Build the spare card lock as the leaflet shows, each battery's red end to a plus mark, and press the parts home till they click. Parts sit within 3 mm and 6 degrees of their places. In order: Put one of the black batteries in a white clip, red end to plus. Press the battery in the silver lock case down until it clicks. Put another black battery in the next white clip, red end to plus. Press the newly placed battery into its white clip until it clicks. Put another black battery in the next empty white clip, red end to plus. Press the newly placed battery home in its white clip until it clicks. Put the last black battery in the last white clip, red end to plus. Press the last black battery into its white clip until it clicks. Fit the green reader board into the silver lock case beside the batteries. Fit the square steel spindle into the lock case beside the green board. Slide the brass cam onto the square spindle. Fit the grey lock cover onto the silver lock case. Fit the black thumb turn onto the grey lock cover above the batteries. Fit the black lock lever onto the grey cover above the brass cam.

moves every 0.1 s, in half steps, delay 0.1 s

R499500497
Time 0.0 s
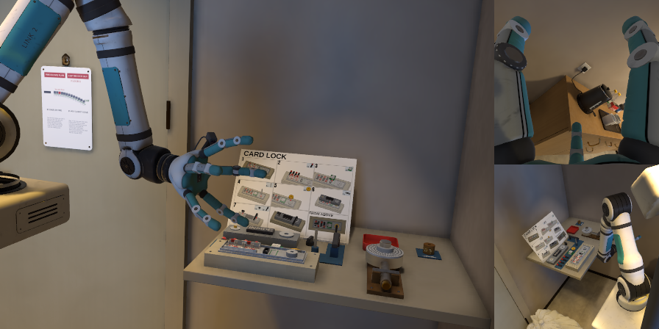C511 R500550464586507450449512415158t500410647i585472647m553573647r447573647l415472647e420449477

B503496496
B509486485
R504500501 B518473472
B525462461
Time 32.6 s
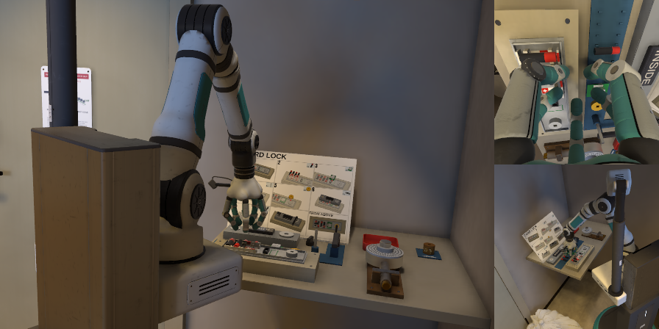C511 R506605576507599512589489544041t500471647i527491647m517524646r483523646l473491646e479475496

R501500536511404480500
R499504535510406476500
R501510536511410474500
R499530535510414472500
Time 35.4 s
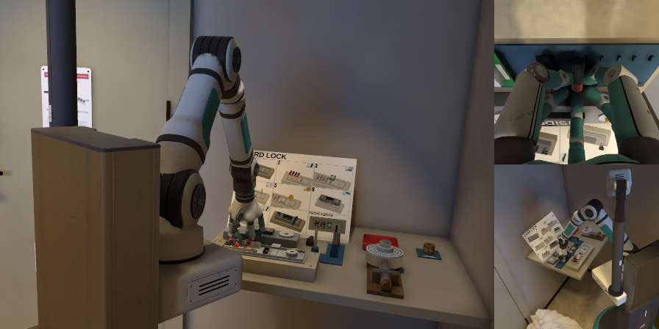C511 R507625598506597524463480591018t500481644i520497644m510514643r490513643l484495643e484489517

R501502498486500504500i486498494m496495497
R501504498489500503500t500508497i488496496
R501506498491500503500t500508496i489495496r503497498l504503498
hold
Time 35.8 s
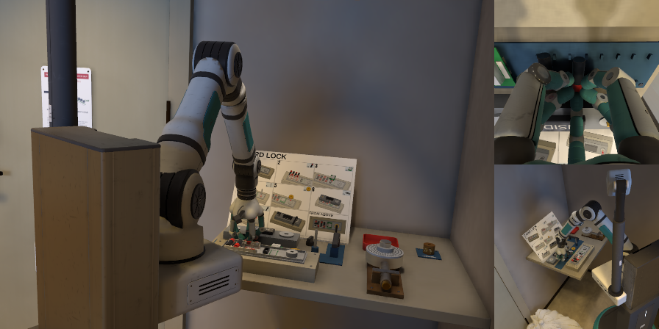C511 R507625599504599514463488592012t500482644i517499643m508510641r493509641l490496640e485492519

R499508496i488494495r502498499l504504497
hold
hold
R499496496i488492495
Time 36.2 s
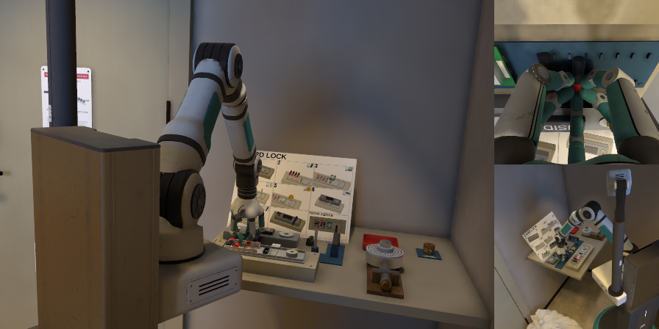C511 R507625599503599513463489592011t500482644i517498644m508509641r494509640l490496640e485492520

R499482491
R502454475498500499500t500509496i487492495m495495497r503496498l506504496
R504428451m496496497r504494497l506504496
R505416422
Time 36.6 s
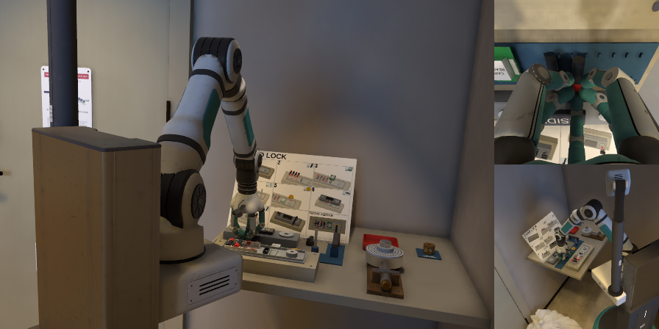C511 R507619595503599512463490592011t500482645i517498644m507509641r494509641l491496640e484489517

R506424401t500512493i486493494m496495496l504502498
R506456392
R506488399
R506506426t500510495
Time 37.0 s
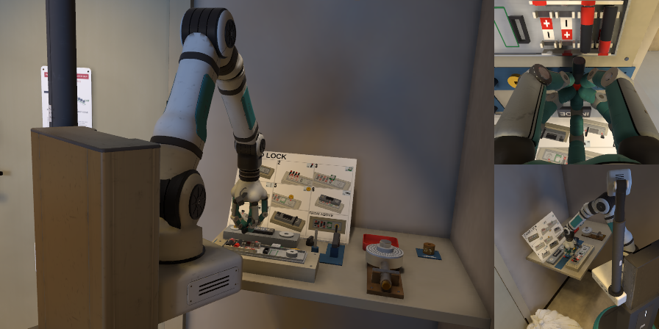C511 R508607575503599512463490592007t500484644i517498645m507507640r495508641l493496639e481477498

R503512454t500506497i486501492
R501510477t500504498i488501494m497499499r501498498l500502500
Rt500503499i491499496m499501501r499500500l497501502
hold
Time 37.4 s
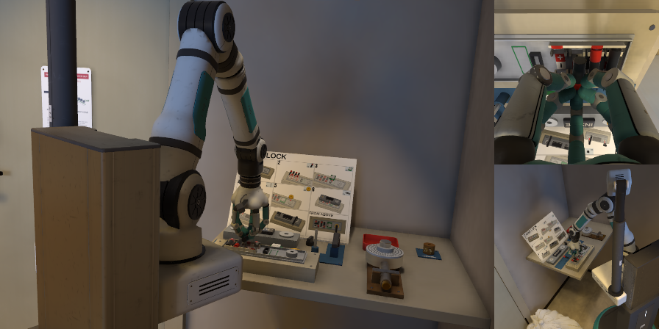C511 R509609566503599512463490592008t500484644i517499644m507507641r494508641l492496640e481474492

Rt500504499i491498496m499499500r501499500l499502501
R501498498501498503500t500502499i494497498m501502501r500501501l497501502
R502502494509494510500t500501500i496497499m502503502r499502501l496500502
R505508491520488517500t500499501i498496500m503505503r498504502l494499503
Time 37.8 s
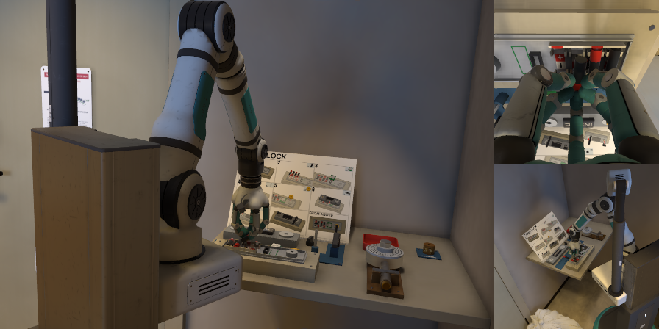C511 R509609567501599513462489592011t500484644i517499645m507509642r492510643l489496642e481474492

R505508491520490515500
R504510495512494508500
R501508498t500502499m500500501r500500501l500500501
R499506497i498498500m500500501r500500501l499500501
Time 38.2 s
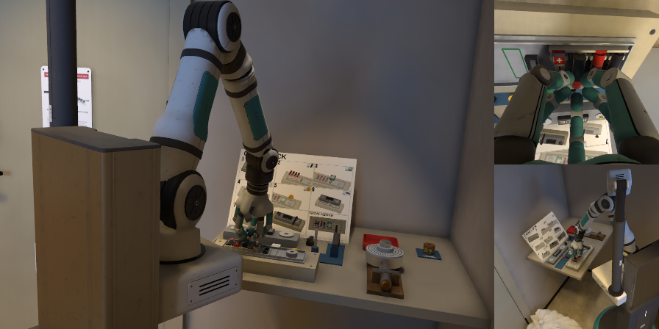C511 R509611566491597524458475587017t500481646i518498645m509513644r491513644l485495644e484474491

Rt500501500i499499500m500500499l500501500
Rt500499500i500500499m500500499r500500499l500500499
Ri501500499
Rt500498500i501500500m501501500r499501499l499499500
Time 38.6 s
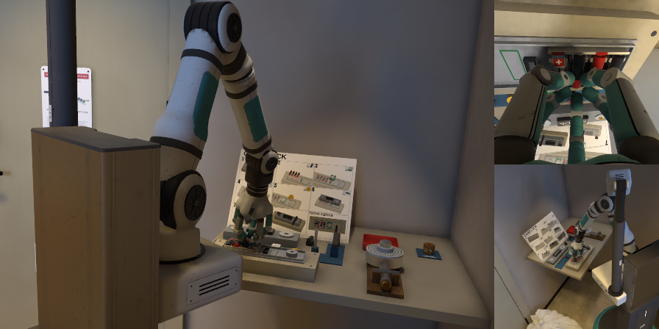C511 R509612566491597524458475587017t500482646i518497645m509513644r491513644l485495644e484475491

Rt500498500i502499500m501502500r498502500l498499500
Rt500494500i506497501m505506501r495507501l493497501
Rt500492501i508495501m506509502r494509502l490497502
Rm506508502
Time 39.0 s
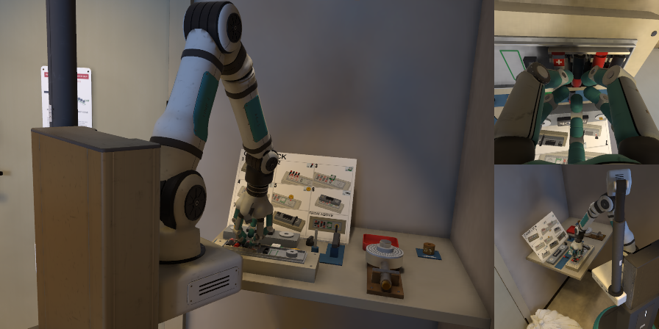C511 R509612566491597523458475587026t500477646i521496645m512516644r488516644l481493644e484475491

Ri504497501r497505502l494498502
Rt500498500i502498501r498502501l497499501
R501492498
R503482499498500499500l498499501
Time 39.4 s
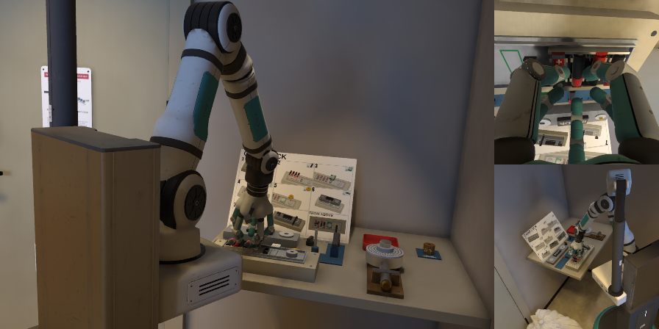C511 R509612566491597523458475587039t500472647i526492646m516522646r484522646l474492646e484474491

R506478500491498490500l499500500
R511484504482494479500
R513492506482496477500
R509496503490498486500
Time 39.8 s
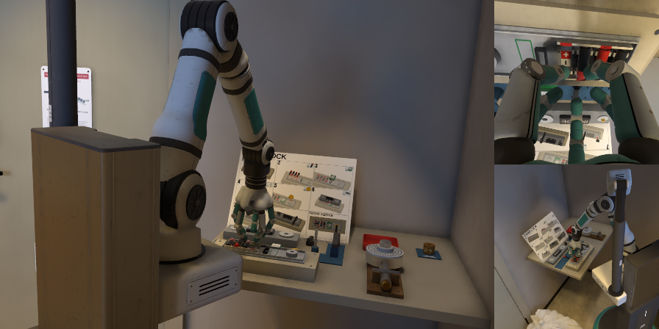C511 R511608567500599515454487588040t500471647i527491647m516523646r484522646l473491646e482474491

R504498499496498494500
hold
hold
hold
R499506496
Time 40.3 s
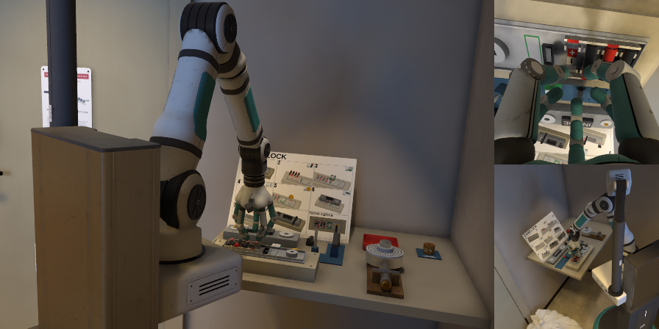C511 R512608567505599511453492588040t500471647i527491647m516523646r484522646l473491646e482475493

R500514494
R500516494
R499514496
R501514498
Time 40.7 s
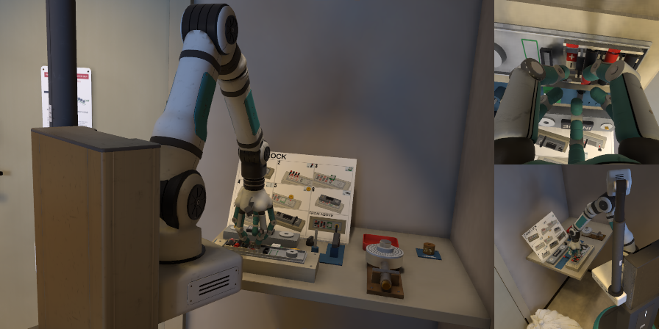C511 R512611567504599511453492588040t500471647i525492646m516523646r484522646l473491646e482475494

R503516499i503499502
R503514499501500498500i504498503
Ri506497504
Ri509496505
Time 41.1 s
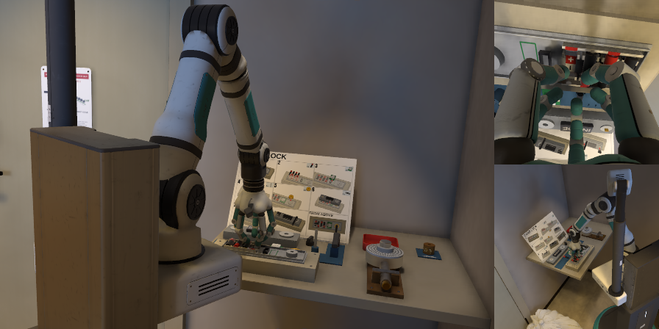C511 R512612566504599511453493588040t500471647i521494643m516523646r484522646l473491646e482476495

R503510499i511496506
Ri512495507
R503502499i513495507
R503492499i515494508
R501484496i515494507
R499478496i514494506
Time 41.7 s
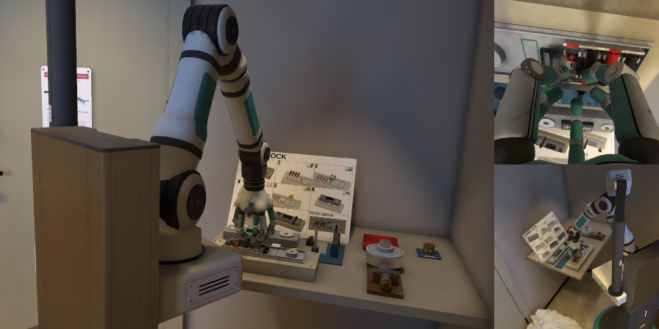C511 R512611567505599511453493588040t500471647i524493645m516523646r484522646l473491646e482475494

R498476506504502499500
R501476522509504499500i497501498
R505488548517506499500i492503496
R507506572524508498500i491504496
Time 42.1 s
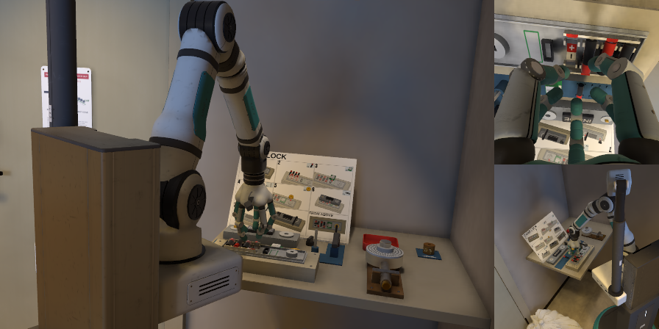C511 R512606569505599514454490588040t500471647i536488651m516523646r484522646l473491646e481474492

R508534583528508497500
R508554583528508499500
R506552563523508499500
R504538539517504499500
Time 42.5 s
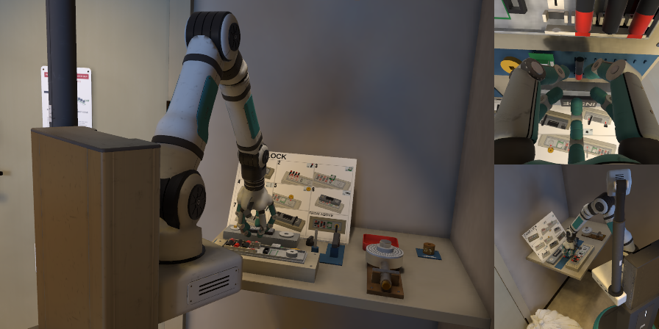C511 R514613587508595531459475588040t500471647i528491647m516523646r484523646l473491646e484479502

R503518516509502499500
R501504503
hold
hold
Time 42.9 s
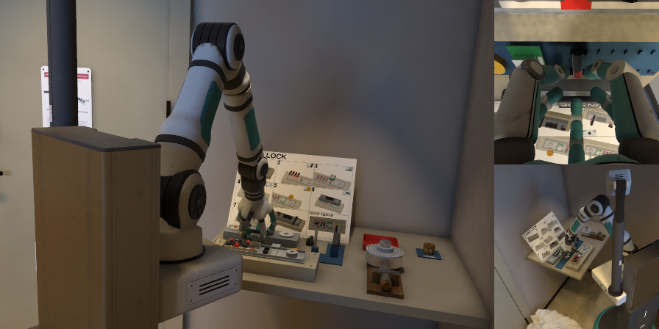C511 R515618593509592538461469586040t500471647i527491647m516523646r484523646l473491646e486483507

R501510503
R502522507502500501500
R501526509
R502520507
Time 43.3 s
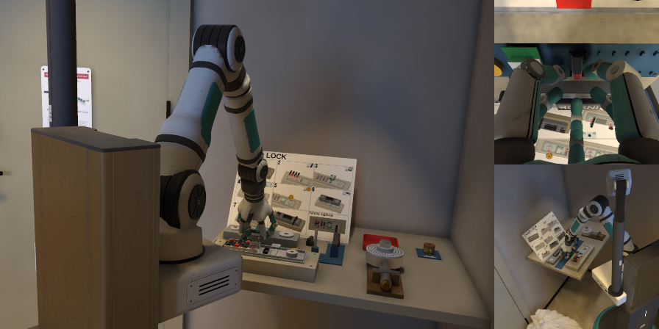C511 R515620594509592538461468586040t500471647i527491647m516523646r484523646l473491646e486484509

R501514504
R501508503t500502500i498501500m499499500r501499500l501500500
R500508500t500504500i495501500m498497500r503496500l504501500
R500508500497500501500t500503501i495501500
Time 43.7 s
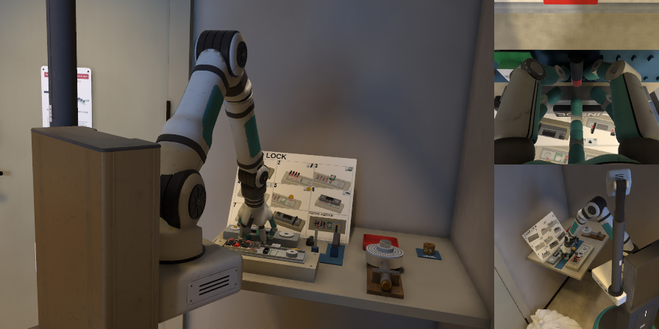C511 R515624596509592538461468586039t500473646i526492647m516522646r484522646l473491646e487486512

R500506500491500503500t500502501i496501500m497497500r503496500l504501500
R500506500486500504500t500496501i501499500m497497500r503497500l504501500
R499506502486500504500t500498501i499499500m499500500r500499500l501500500
R499508502484500503500t500503499i493500497m497495497r504495497l506502497
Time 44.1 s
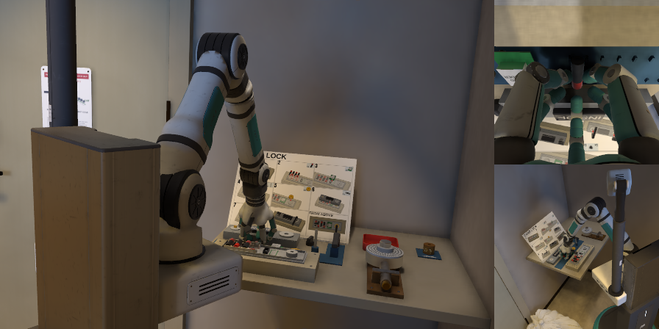C511 R515624596508594533461473588029t500478645i522494646m514519646r487518647l478493647e488488513

R500508500484500505500t500508496i486503493m493490493r506492494l512504493
R500508500484500505500t500511495i482504491m491487491r508490493l516505491
R500506500484500503500i484501493m493490494r507491494l511504494
R501504498487500502500t500507498i486498494m497496498r504494496
